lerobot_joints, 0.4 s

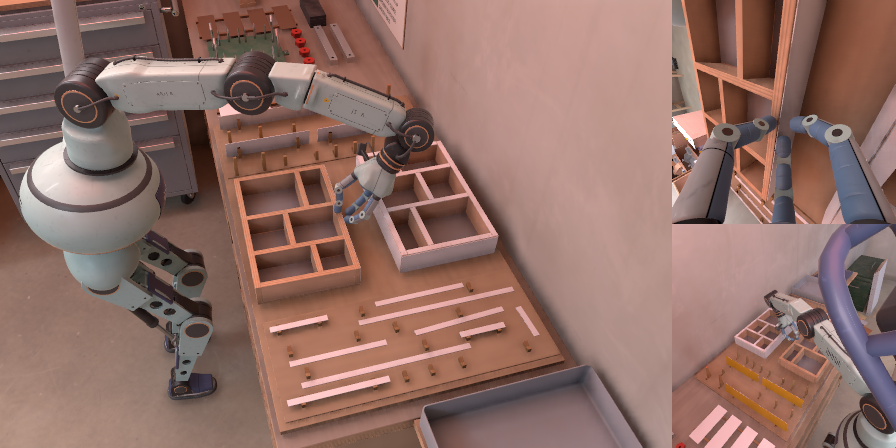R joints 25 67 34 -11 105 -3, 474 -293 69, -59 1 -81, 75 -37 -55, 18, tips 0 -18 147, 14 8 146, -15 8 146. Torso joints 274. Base. Camera 206 -1271 1079, 17 68 -72, 97 -25 0
{"j1.pos": 24.6, "j2.pos": 67.2, "j3.pos": 33.7, "j4.pos": -11.3, "j5.pos": 104.8, "j6.pos": -3.2, "grip.pos": 13, "thumb_x.pos": 0.0, "thumb_y.pos": -18.5, "thumb_z.pos": 147.3, "index_x.pos": 14.2, "index_y.pos": 8.5, "index_z.pos": 146.5, "middle_x.pos": -14.6, "middle_y.pos": 8.0, "middle_z.pos": 146.4, "t1.pos": 274.2, "forward.pos": 0.0, "left.pos": 0.0, "turn_left.pos": 0.0}

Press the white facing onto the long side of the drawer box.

{"j1.pos": 24.3, "j2.pos": 63.4, "j3.pos": 38.2, "j4.pos": -10.1, "j5.pos": 103.1, "j6.pos": -9.5, "grip.pos": 9, "thumb_x.pos": 0.0, "thumb_y.pos": -8.7, "thumb_z.pos": 143.8, "index_x.pos": 14.3, "index_y.pos": 8.7, "index_z.pos": 146.5, "middle_x.pos": -17.2, "middle_y.pos": 7.5, "middle_z.pos": 147.0, "t1.pos": 274.1, "forward.pos": 0.0, "left.pos": -0.1, "turn_left.pos": 0.0}
